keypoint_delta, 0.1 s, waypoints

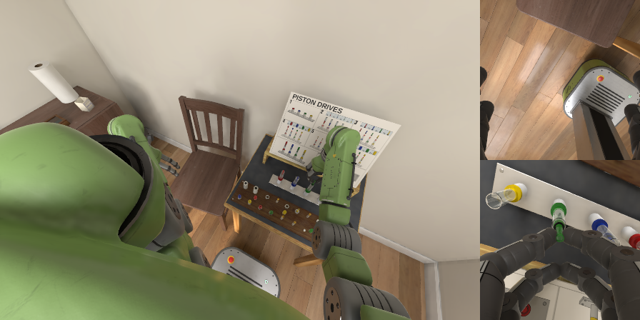R 326 682 359, 0 100 0, -100 0 9, 2, tips 18 -9 147, 18 9 147, -18 6 146, -18 -6 146. L -339 638 364, 0 100 0, 100 0 4, 126, tips 18 74 147, 18 -74 147, -18 -74 147, -18 74 147. Base. Camera 823, 0 84 55, 100 0 0

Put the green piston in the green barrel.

R500516499496501501505500501t500506498i500493497m500496498r500504498 L501500500498501499498499501 B499500500
